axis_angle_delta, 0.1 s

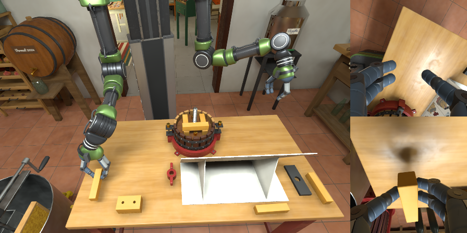R 473 -367 74, 29 -7 -96, 20 98 -1, 20, tips 0 -19 144, 12 18 146, -12 18 146. L 382 499 214, 0 1 -100, 100 8 0, 40, tips 0 29 146, 12 -27 147, -12 -28 147. Base. Camera 916 -142 730, -71 18 -68, 28 96 -3

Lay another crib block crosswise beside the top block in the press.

right position: -2.8 5.2 2.7; rotation: -0.02 0.19 0.98 11.2; gripper: 0.5; thumb: 0.0 2.5 -1.1; index: 0.0 -2.0 -0.9; middle: 0.0 -2.2 -0.9
left position: 0.0 0.0 0.0; gripper: 4.0; thumb: 0.0 0.0 0.0; index: 0.0 0.0 0.0; middle: 0.0 0.0 0.0
base: 0.0 0.0 0.0
